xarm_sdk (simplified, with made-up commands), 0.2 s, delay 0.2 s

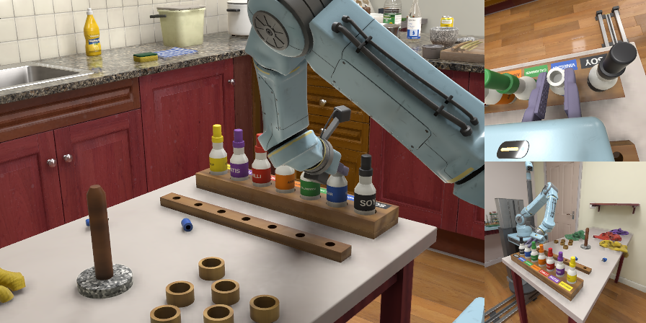R 511 -251 110, -1 -86 -51, -100 1 2, 22. Camera -103 737 506, 63 -71 -31, -76 -65 -3
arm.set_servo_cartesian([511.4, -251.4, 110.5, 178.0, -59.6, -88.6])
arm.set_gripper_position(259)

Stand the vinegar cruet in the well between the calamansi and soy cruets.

arm.set_servo_cartesian([511.4, -251.4, 108.5, 178.1, -59.6, -88.7])
arm.set_gripper_position(0)
